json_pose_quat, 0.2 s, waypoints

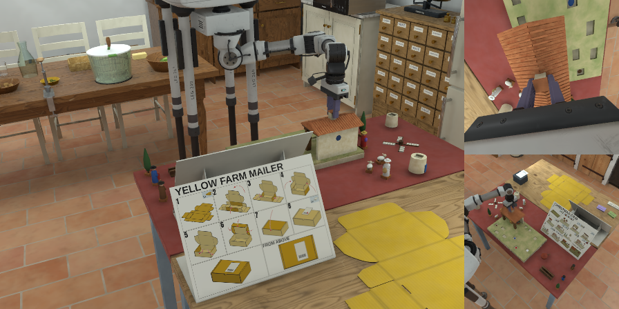R 743 186 183, 0 0 -100, -100 3 0, 26. Base. Camera 2059 -751 847, -82 33 -46, 40 92 -5
{"arm": {"position": [0.743, 0.186, 0.183], "rotation": [0.003, 0.697, -0.717, 0.000], "gripper": 0.026}, "base": [0.000, 0.000, 0.000]}

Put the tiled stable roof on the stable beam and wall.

{"arm": {"position": [0.744, 0.186, 0.179], "gripper": 0.000}}
